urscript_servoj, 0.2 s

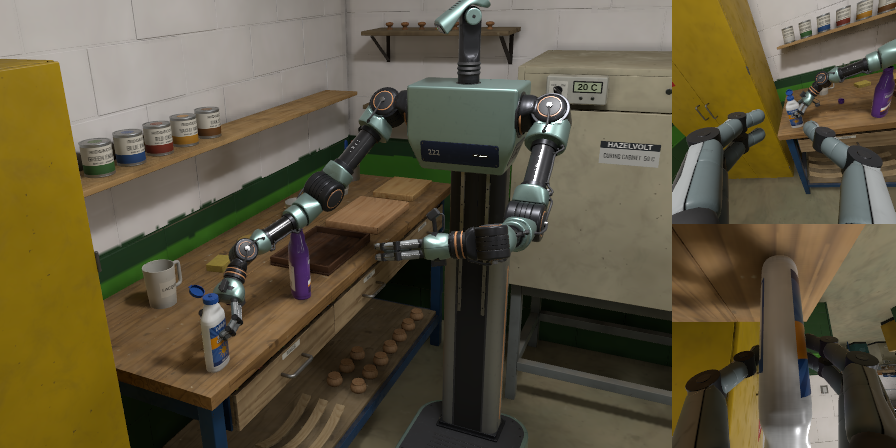R joints 35 24 37 -122 34 40, 722 -461 100, 76 9 -64, -11 99 0, 39, tips 0 -29 145, 12 27 147, -12 27 146. L joints 42 -1 65 77 -84 -1, 658 1 381, 16 -97 -18, -94 -10 -31, 42, tips 0 30 146, 12 -29 147, -12 -29 147. Torso joints 914. Camera 1876 537 947, -82 -45 -35, -46 89 -4
servoj([0.6113, 0.4235, 0.6407, -2.1258, 0.5944, 0.6921]) # right
rq_move(177) # right
set_thumb([0.000, -0.029, 0.145]) # right
set_index([0.012, 0.027, 0.147]) # right
set_middle([-0.012, 0.027, 0.146]) # right
servoj([0.7244, -0.0173, 1.1366, 1.3382, -1.4609, -0.0108]) # left
rq_move(170) # left
set_thumb([0.000, 0.030, 0.146]) # left
set_index([0.012, -0.029, 0.147]) # left
set_middle([-0.012, -0.029, 0.147]) # left
set_torso([0.914])

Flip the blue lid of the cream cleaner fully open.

servoj([0.6117, 0.4238, 0.6368, -2.1278, 0.5970, 0.6895]) # right
rq_move(207) # right
set_thumb([0.000, 0.002, 0.132]) # right
set_index([0.012, -0.003, 0.135]) # right
set_middle([-0.012, -0.001, 0.136]) # right
servoj([0.7248, -0.0178, 1.1355, 1.3377, -1.4607, -0.0113]) # left
